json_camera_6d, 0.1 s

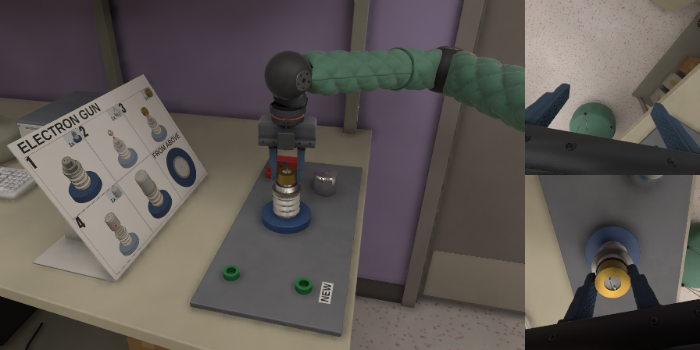R 51 -2 875, 2 87 50, 99 6 -13, 41. L -274 117 295, 2 87 49, -10 -49 87, 110. Camera 557, -2 -87 -49
{"right": {"position": [0.051, -0.002, 0.875], "rotation": [0.141, -0.492, 0.859, 0.990, 0.056, -0.131], "gripper": 0.041}, "left": {"position": [-0.274, 0.117, 0.295], "rotation": [-0.995, 0.066, -0.081, -0.103, -0.488, 0.867], "gripper": 0.110}}

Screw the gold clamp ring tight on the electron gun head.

{"right": {"position": [0.051, -0.002, 0.874], "rotation": [0.144, -0.492, 0.859, 0.989, 0.056, -0.134], "gripper": 0.031}, "left": {"position": [-0.274, 0.117, 0.295], "rotation": [-0.995, 0.066, -0.081, -0.103, -0.489, 0.866], "gripper": 0.110}}
